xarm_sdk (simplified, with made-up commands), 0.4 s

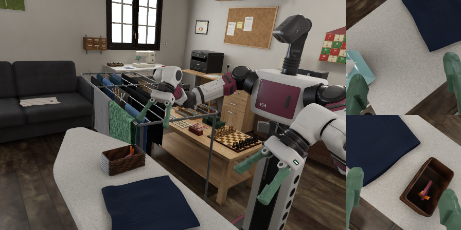R 613 -198 1083, 59 27 -76, 41 -91 0, 100. L 616 240 1082, 58 -28 -77, -43 -90 1, 100. Camera 1081 482 1413, -60 -72 -34, -79 61 8
right.set_servo_cartesian([612.7, -197.6, 1082.5, -180.0, -40.4, 24.5])
right.set_gripper_position(848)
left.set_servo_cartesian([616.1, 240.0, 1082.3, 179.6, -39.8, -25.2])
left.set_gripper_position(849)

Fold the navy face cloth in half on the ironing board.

right.set_servo_cartesian([612.7, -197.4, 1082.7, -180.0, -40.4, 24.5])
left.set_servo_cartesian([605.0, 238.2, 1060.8, 179.1, -46.5, -26.2])
